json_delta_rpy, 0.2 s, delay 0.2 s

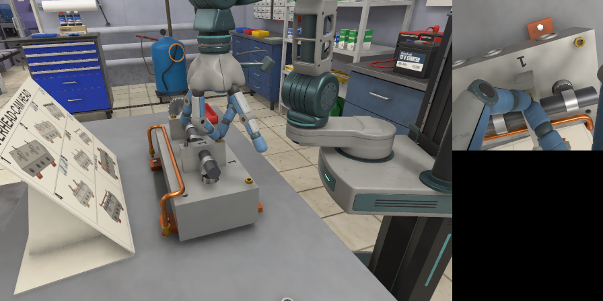R 450 213 177, 1 1 -100, 63 78 1, 0, tips 0 -9 154, 111 0 149, 0 7 153, -105 0 152. Base. Camera 386 738 413, 8 -88 -47, -100 -8 -3

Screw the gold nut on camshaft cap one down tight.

{"arm": {"grip": 0.14, "thumb": {"thumb_x": 0.0, "thumb_y": 1.6, "thumb_z": 0.1}, "index": {"index_x": 1.1, "index_y": 0.0, "index_z": -1.5}, "middle": {"middle_x": 0.0, "middle_y": -0.8, "middle_z": 0.5}, "ring": {"ring_x": -0.9, "ring_y": 0.0, "ring_z": -0.6}}}
